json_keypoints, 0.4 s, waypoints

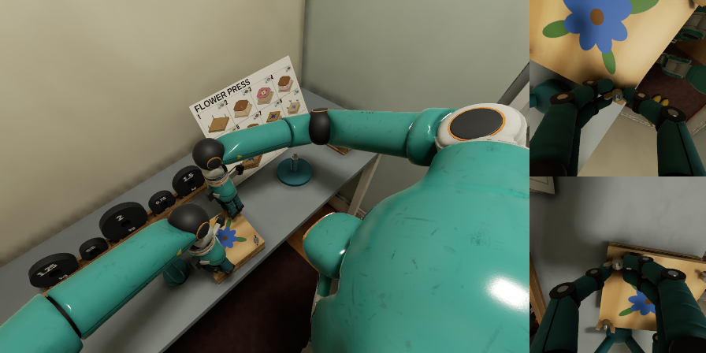R 471 -34 865, 0 0 -100, -100 5 0, 12, tips 0 -15 146, 12 15 147, -12 14 146. L 383 111 865, 1 0 -100, -98 -22 -1, 13, tips 0 16 146, 12 -14 146, -12 -14 147. Base. Camera 125 185 1483, 41 -47 -78, -81 -59 -7
{"right": {"points": [470.9, -34.0, 985.3, 486.7, -35.0, 865.2, 454.3, -33.2, 865.3], "thumb": [0.0, -15.3, 145.9], "index": [11.5, 14.5, 146.9], "middle": [-11.5, 13.9, 146.3]}, "left": {"points": [381.9, 111.1, 985.3, 366.9, 107.9, 865.1, 398.8, 114.9, 865.4], "thumb": [0.0, 15.7, 146.0], "index": [11.5, -13.7, 146.4], "middle": [-11.5, -14.3, 146.9]}, "base": [0.0, 0.0, 0.000]}

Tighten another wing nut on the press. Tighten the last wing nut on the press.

{"right": {"points": [474.1, -36.0, 985.3, 486.8, -46.2, 865.3, 462.2, -26.1, 865.2], "thumb": [0.0, -14.7, 145.9], "index": [11.5, 14.4, 146.5], "middle": [-11.5, 14.0, 146.2]}, "left": {"points": [379.4, 111.7, 985.3, 365.7, 118.6, 865.2, 394.4, 105.1, 865.3], "thumb": [0.0, 14.7, 145.0], "index": [11.5, -13.1, 146.8], "middle": [-11.5, -12.6, 146.4]}, "base": [0.6, -0.6, -0.001]}
